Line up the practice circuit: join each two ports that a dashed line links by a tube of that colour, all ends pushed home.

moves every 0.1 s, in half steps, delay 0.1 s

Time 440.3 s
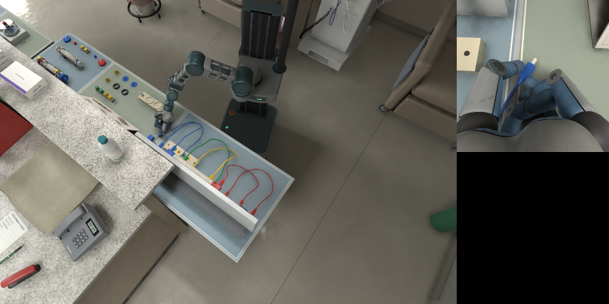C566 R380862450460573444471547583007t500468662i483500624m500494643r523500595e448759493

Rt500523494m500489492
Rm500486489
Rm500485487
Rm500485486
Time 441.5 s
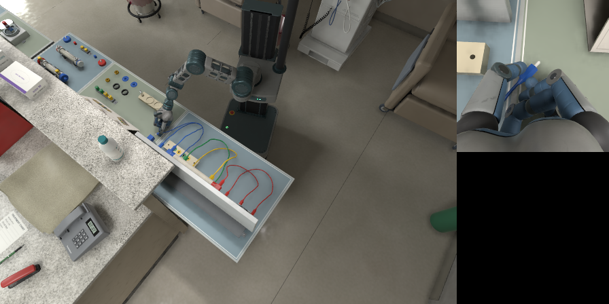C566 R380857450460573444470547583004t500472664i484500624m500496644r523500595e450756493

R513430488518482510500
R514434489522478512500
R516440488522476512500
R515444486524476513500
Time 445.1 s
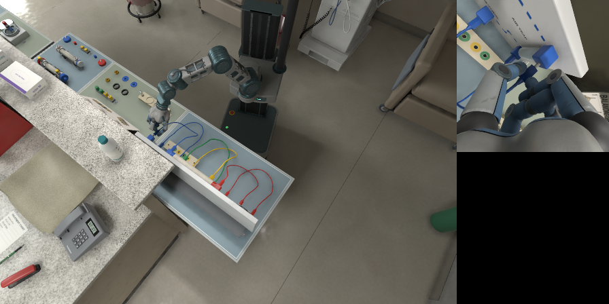C566 R390804422459584466415478548004t500473664i483500624m500496644r523500595e481731471

R493500490
R492498488
hold
hold
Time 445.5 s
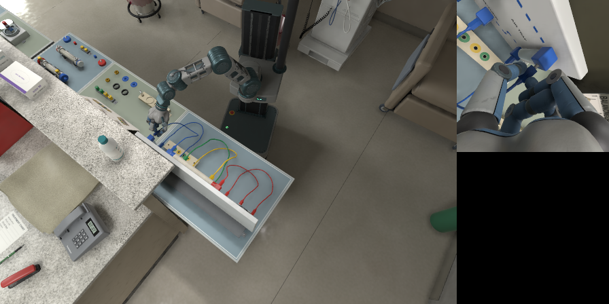C566 R390804421459585466415478548004t500473664i483500624m500495644r523500595e480731471

hold
hold
hold
hold
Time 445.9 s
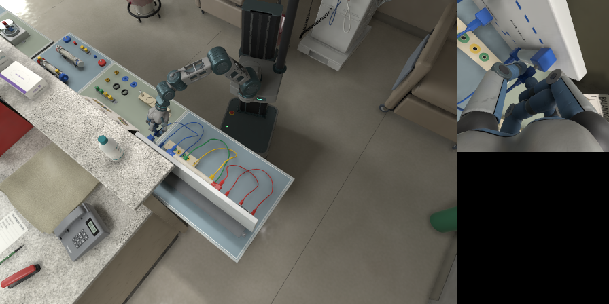C566 R389804420459585466415478548004t500473664i483500624m500495644r523500595e480731471

hold
hold
hold
hold
hold
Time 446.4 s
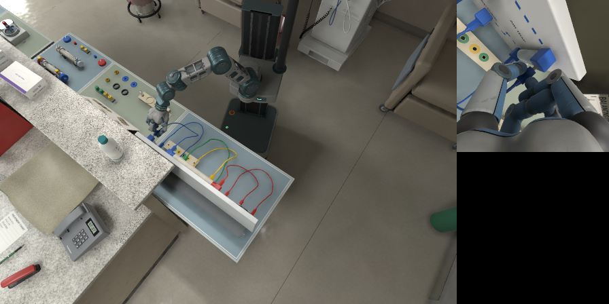C566 R389804420459585466415478548004t500473664i483500624m500496644r523500595e480731470

hold
hold
R497498500
R496498501
R496500498
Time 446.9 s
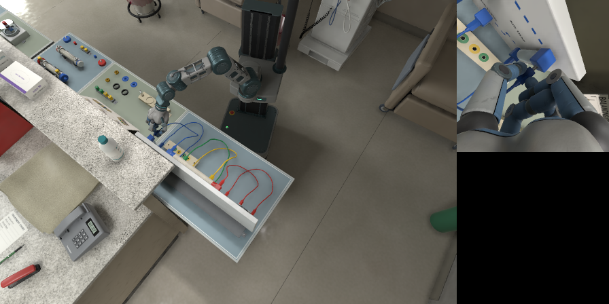C566 R389804420459585466415478548004t500473664i483500624m500496644r523500595e480731471

R499502496
R497500494
R496500493
R493500493
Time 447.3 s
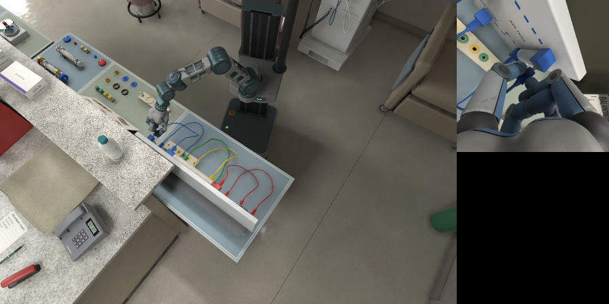C566 R389804420459585466415478548004t500473664i483500624m500495644r523500595e480731470

R493500490
hold
hold
hold
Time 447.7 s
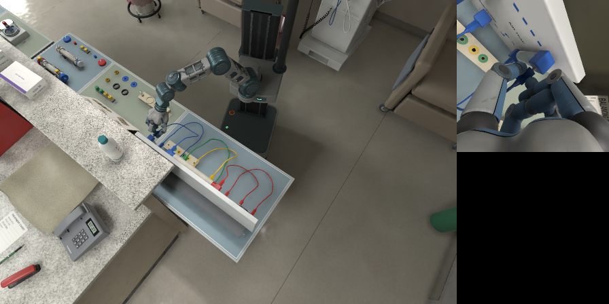C566 R389804419459585466415478548004t500473664i483500624m500496644r523500595e479732470

hold
hold
Rt500491499m500516510
Rt500488497m500513507
Rt500488496m500513506
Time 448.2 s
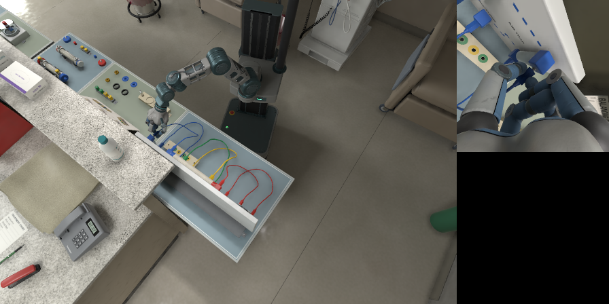C566 R389804419459585466415478548005t500472663i484500624m500496645r523500595e479732470

Rt500488496m500513505
Rt500492498m500515506
Rt500498499m500516506
Rt500502499m500512504
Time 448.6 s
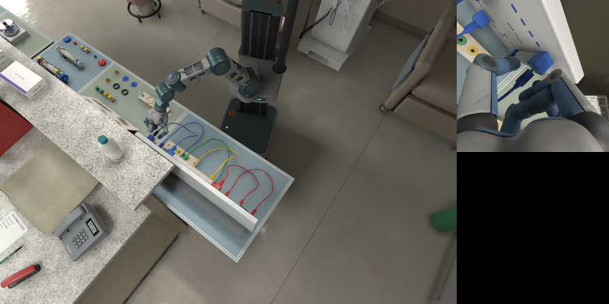C566 R388804419459584466415478548037t500457659i484500625m500514653r523500595e479732470

Rt500504499
hold
hold
R505500509
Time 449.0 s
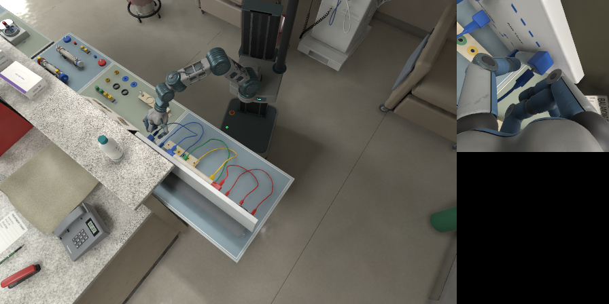C566 R388804419459584466415478549046t500460658i484500625m500525657r523500595e479732470

R512500516
R518500522
R519502520499502499500t500501500
R518504513496508493500
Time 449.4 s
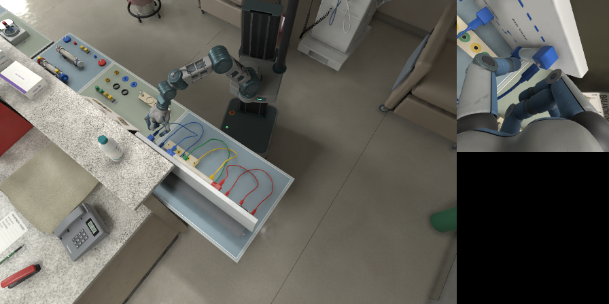C566 R391804422458584466415478549046t500460658i484500625m500526657r523500595e481730471

R518506505493514487500
R514508500492516486500
R511508500492516488500
R507504499496510493500
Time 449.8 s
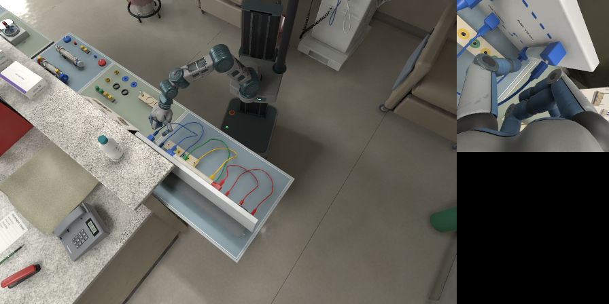C566 R394806423462586465419487557045t500461658i484500625m500526657r523500595e483730472

hold
R500500500
hold
hold
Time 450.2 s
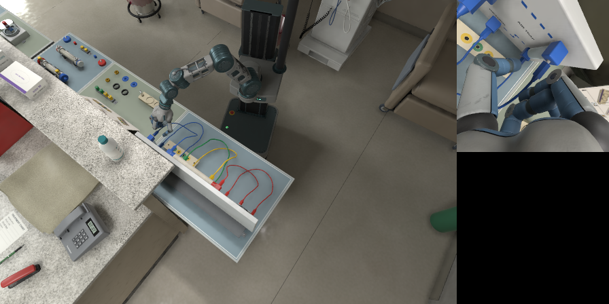C566 R395806423463586466421489560045t500461658i484500625m500526657r523500595e483729472

Rt500514503m500491501
Rt500512504
Rt500515502m500491501
Rt500521496m500490499
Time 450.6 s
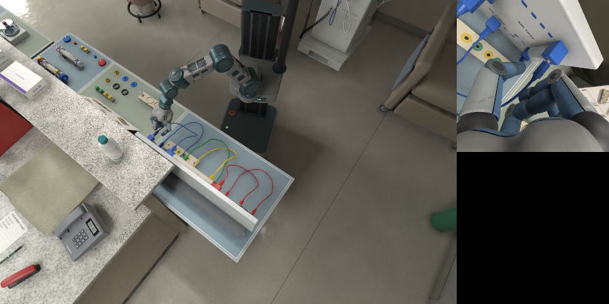C566 R395806423463586466421489560028t500472661i484500625m500519658r523500595e483729472

Rt500519495m500490498
hold
Rm500494498
Rt500507497m500490497
Rt500510496m500487495
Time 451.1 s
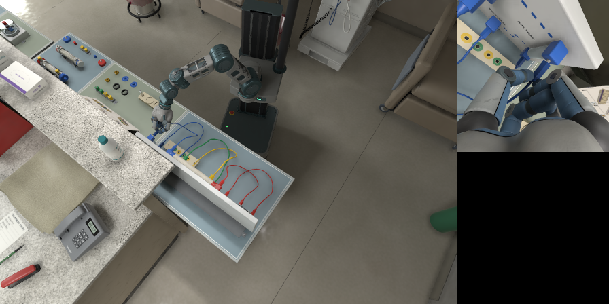C566 R395806423463586466421489560004t500489658i484500625m500512658r523500595e483729472

Rt500512494m500484493
Rt500515492m500482490
Rt500517490
Rt500519487
R497500494
R495500489
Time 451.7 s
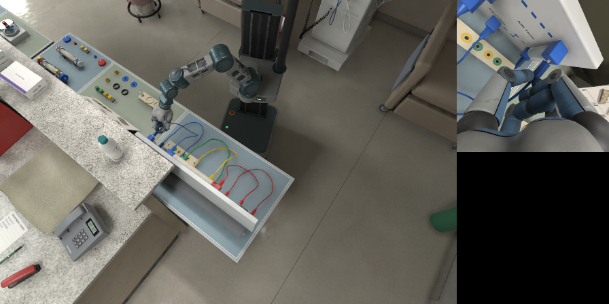C566 R395806423463586466421489560002t500489658i484500625m500510658r523500595e483729472

R493498484
R492496480
R491494479t500506498m500495497
R491494479t500508497m500493495
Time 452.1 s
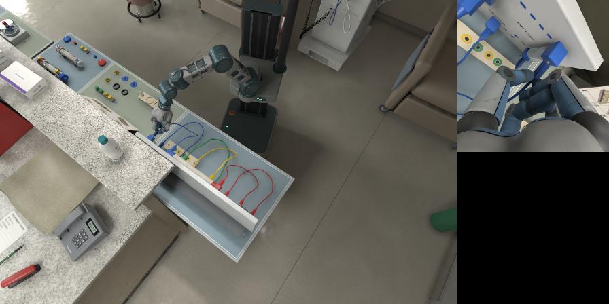C566 R395806423463587467421490560002t500489658i484500625m500510658r523500595e482730472

R491494476497498503500t500511495m500491494
R489496474t500513494m500488493
R488496473t500514493m500483491
R489500477t500514492
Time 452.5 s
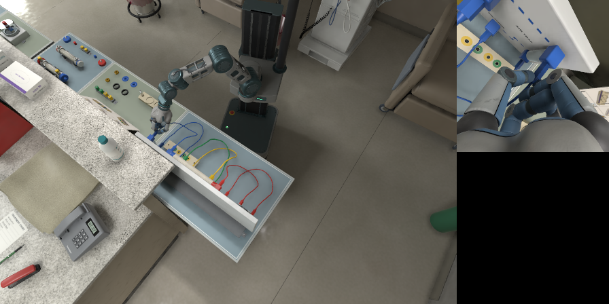C566 R394805421463587466421490560002t500491658i484500625m500513658r523500596e481730471

R491498476
hold
R492498480
R493498487t500501498m500490497
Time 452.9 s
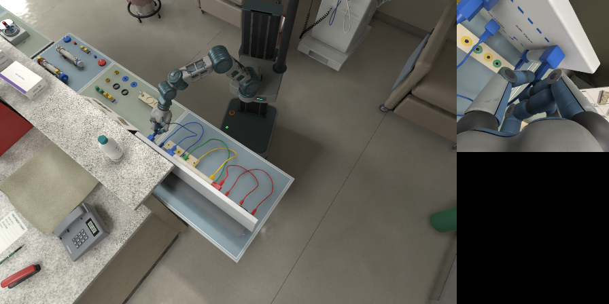C566 R394805421464587467421490561002t500491658i484500625m500513658r523500596e481731471

R495498494t500502498m500487496
R496498498t500503497
R499498499t500506496m500485494
R500500497t500510494m500483490
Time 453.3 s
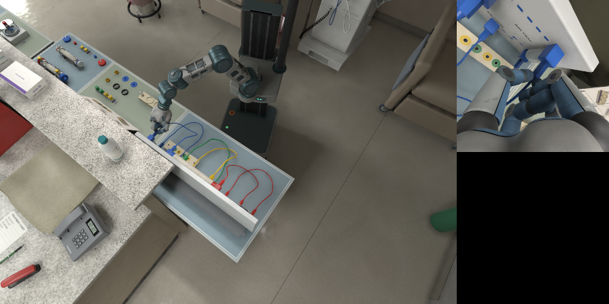C566 R394805422463586466421490560003t500488658i484500625m500510658r523500596e481730472

R502500496t500514493
hold
hold
hold
Rt500491500m500509500
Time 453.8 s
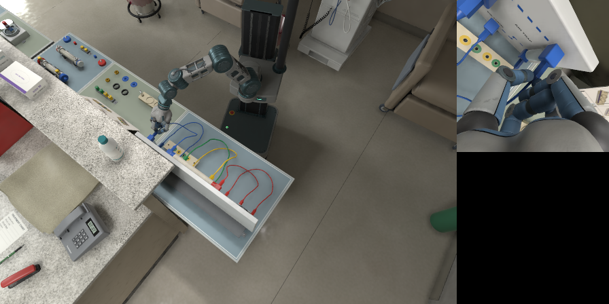C566 R394805422463586465421490560002t500489658i484500625m500510658r523500596e482730472

Rt500488498
Rt500488498m500509500
Rt500488497m500509500
Rt500480501m500509499
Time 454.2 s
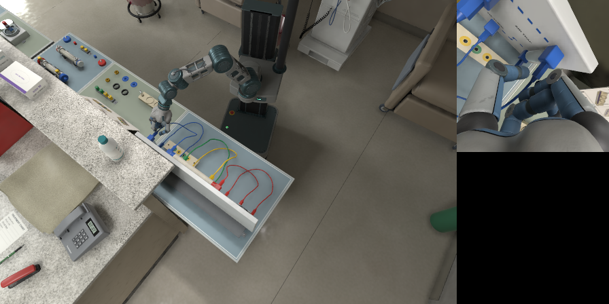C566 R394805421463586465420490560021t500478656i484500625m500518658r523500596e482730472

Rt500482502m500509500
Rm500508500
Rt500496501
hold
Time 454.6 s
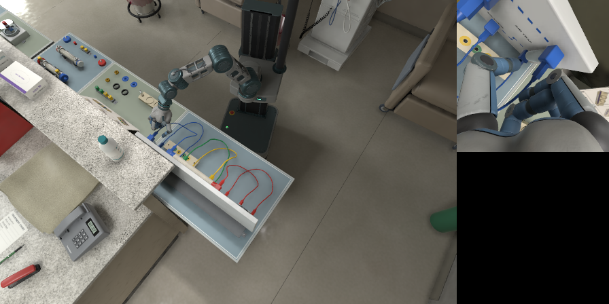C566 R394805421463586465421490560050t500459657i484500625m500528658r523500596e482730472

hold
R507486507m500501500
R516470517
R529458531
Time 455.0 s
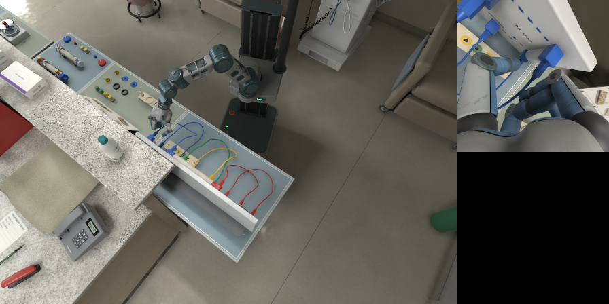C566 R395804423463586465421490560052t500459657i484500625m500530658r523500596e482729472

R537452539
R550452550
R559452554
R568452551
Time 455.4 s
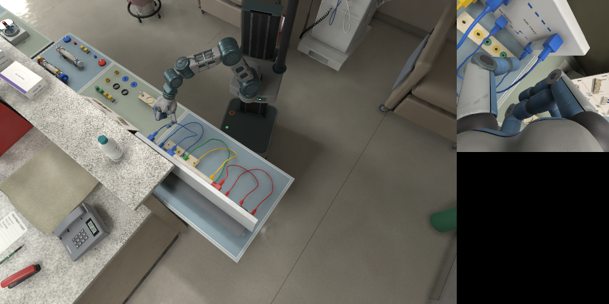C566 R403794431462586465421490560052t500459657i484500625m500530658r523500596e492724477

R571450543
R574450537
R577448535
R578448533
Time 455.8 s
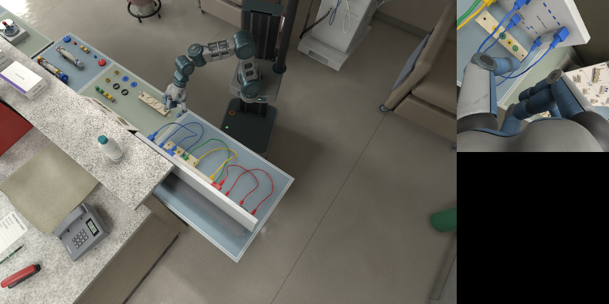C566 R418783440462586465421489560052t500459657i484500625m500530658r523500596e509720482

R574448532
R564456527e564492503
R553464524
R541474517
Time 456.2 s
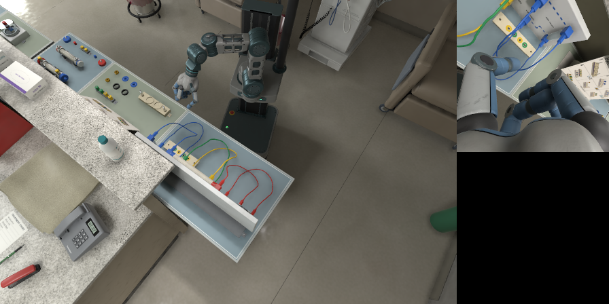C566 R433774447462586465421489560052t500459657i484500625m500530658r523500596e525718484

R527482511
R513490505
hold
hold
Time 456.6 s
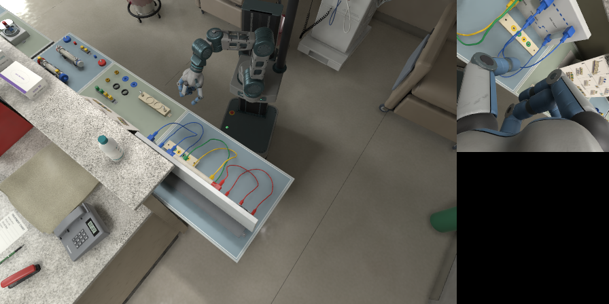C566 R438770449462586465421489560052t500459657i484500625m500530658r523500596e530718484

hold
hold
Rt500496500i537500527m500515500r467500549
Rt500484500i570500532m500525500r425500562
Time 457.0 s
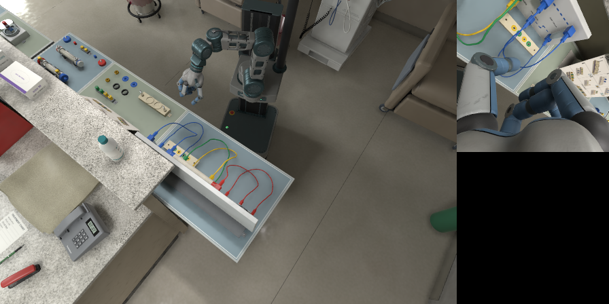C566 R438770449463586465421490560053t500459657i484500626m500531658r523500596e530718484

Rt500476501i577500527m500535500r413500558
Rt500471500i561500510m500537500r419500533
Rt500463500i554500501m500541499r435500505
Rt500471499m500529499r463500500
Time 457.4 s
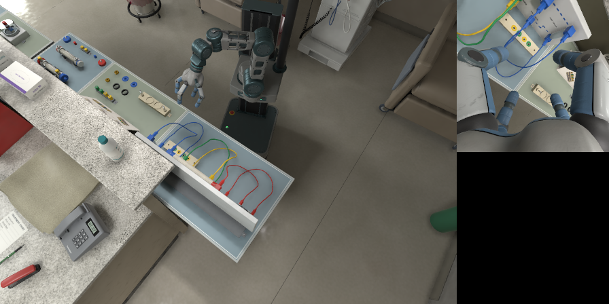C566 R438770449463586465421490560118t500431658i564500659m500569659r439500659e530718484

Ri521500498
Rt500494499i509500498m500507499r490500498
hold
hold
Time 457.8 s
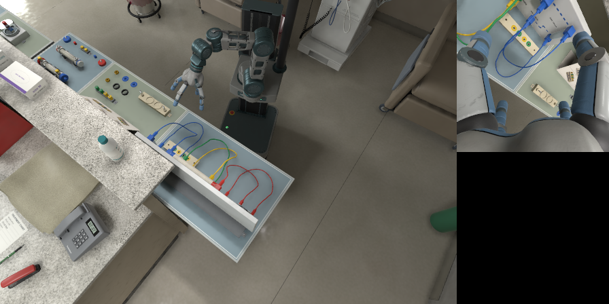C566 R438770449463586465421490560160t500407657i592500658m500592658r409500658e530718484

Rm500501500
hold
hold
hold
